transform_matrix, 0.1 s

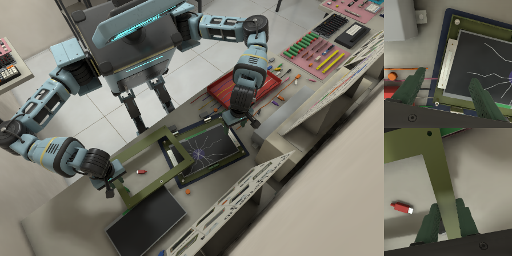R 508 -318 61, 0 -1 -100, 10 -99 1, 26. L 565 200 97, 0 0 -100, -9 -100 0, 70. Base. Camera 899 -174 907, -45 24 -86, 52 86 -4
right matrix: 0.995 0.102 0.001 0.508 0.102 -0.995 -0.006 -0.318 0.000 0.006 -1.000 0.061; gripper: 0.026
left matrix: 0.996 -0.087 -0.003 0.565 -0.087 -0.996 0.003 0.200 -0.003 -0.002 -1.000 0.097; gripper: 0.070
base: 0.000 0.000 0.000

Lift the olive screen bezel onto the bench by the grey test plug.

right matrix: 0.991 0.137 0.001 0.504 0.137 -0.991 -0.006 -0.362 0.000 0.006 -1.000 0.061; gripper: 0.000
left matrix: 0.996 -0.088 -0.002 0.565 -0.088 -0.996 0.003 0.200 -0.003 -0.003 -1.000 0.097
